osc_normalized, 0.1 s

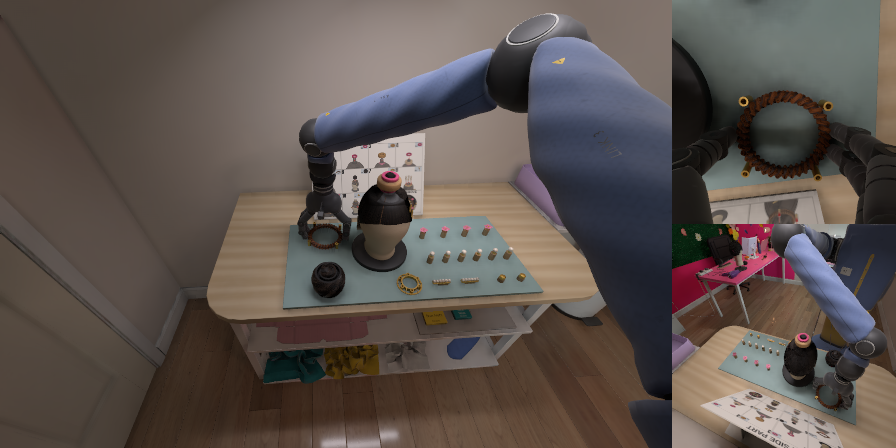R 777 184 33, 1 0 -100, -6 100 0, 114, tips 0 -71 177, 15 66 177, -15 66 178. Base. Camera 140 15 657, 73 15 -66, 20 -98 0

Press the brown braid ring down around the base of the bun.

[0.000, 0.000, 0.000, 0.000, 0.000, 0.000, -0.27, 0.000, 0.054, -0.014, 0.000, -0.048, -0.011, 0.000, -0.049, -0.011, 0.000, 0.000, 0.000]
